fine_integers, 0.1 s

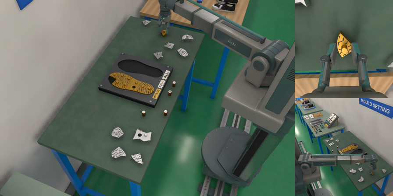R 730 -174 886, 0 0 -100, 97 22 0, 34. Base. Camera -13 1063 2009, 36 -50 -79, -82 -58 -1
72994,-17373,88551,19548,24561,12,3353,0,0,0

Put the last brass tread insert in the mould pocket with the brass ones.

73003,-17364,88563,19635,24496,13,3351,4,-10,0
